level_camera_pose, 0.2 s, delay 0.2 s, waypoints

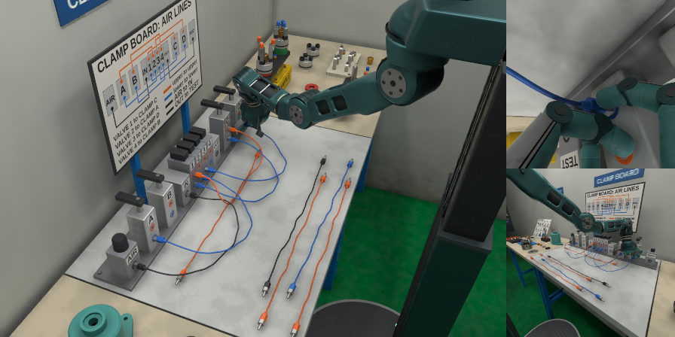R -23 934 1353, -29 87 41, -89 -40 21, 23, tips 0 29 106, 13 8 136, -14 8 137. Base. Camera 973, 0 64 77, 100 0 0
R494734588471587541411460521023t500500500i500500500m500500500 B500500500

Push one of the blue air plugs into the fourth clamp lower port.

R498734587471586542411460522009t500499499i494497496m506497496
